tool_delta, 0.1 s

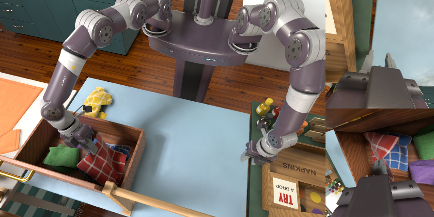R -254 711 275, 34 91 -24, -90 39 19, 3. L 362 789 268, -9 100 2, -96 -10 27, 36. Base. Camera 1657, 1 84 55, 100 -1 0

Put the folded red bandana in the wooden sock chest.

R497522510499500500501 L500500500 B500500500
